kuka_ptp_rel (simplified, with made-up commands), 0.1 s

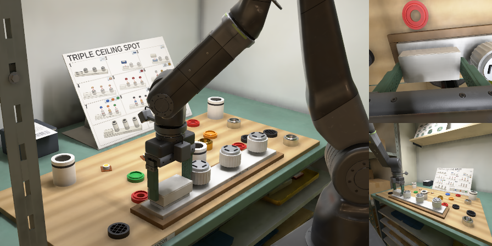R joints -39 29 107 0 44 34, 394 187 71, 0 0 -100, 9 -100 0, 93. Torso joints 469. Base. Camera -293 792 574, 68 -64 -36, -68 -73 1

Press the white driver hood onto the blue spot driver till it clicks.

PTP_REL {A1 0.20, A2 0.25, A3 -0.10, A4 0.01, A5 -0.15, A6 -0.21}
GRIP(82.0)
